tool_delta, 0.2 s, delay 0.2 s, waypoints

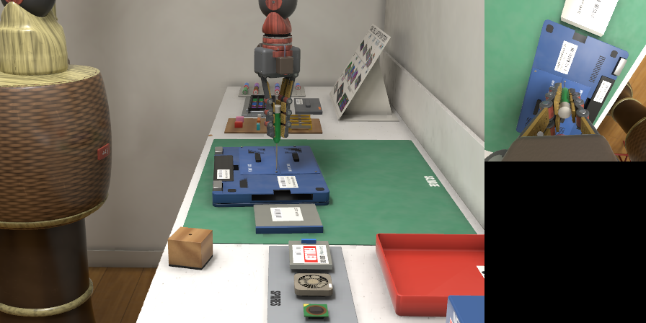R 73 375 1543, -1 100 0, -92 0 -40, 13. Base. Camera 511, 0 28 96, 100 1 0

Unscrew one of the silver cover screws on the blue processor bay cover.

R499499505500500599487 B500500500
